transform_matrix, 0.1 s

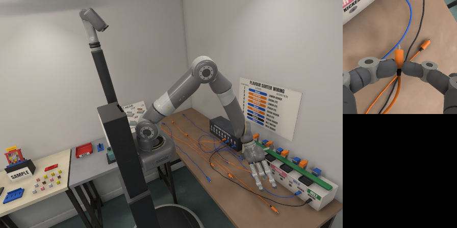R 513 -360 103, 6 -54 -84, -71 -61 34, 5, tips 0 -16 158, 30 98 176, 0 12 160, -30 95 177. Base. Camera -148 -779 882, 36 82 -45, 88 -46 -14
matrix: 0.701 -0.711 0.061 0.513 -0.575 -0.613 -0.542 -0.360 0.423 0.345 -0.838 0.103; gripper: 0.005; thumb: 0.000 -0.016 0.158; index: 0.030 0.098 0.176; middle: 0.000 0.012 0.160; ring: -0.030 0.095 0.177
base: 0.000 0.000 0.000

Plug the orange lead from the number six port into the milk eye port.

matrix: 0.777 -0.613 0.143 0.523 -0.446 -0.695 -0.564 -0.379 0.445 0.374 -0.814 0.098; gripper: 0.000; thumb: 0.000 -0.011 0.155; index: 0.030 0.097 0.176; middle: 0.000 0.002 0.154; ring: -0.030 0.094 0.177
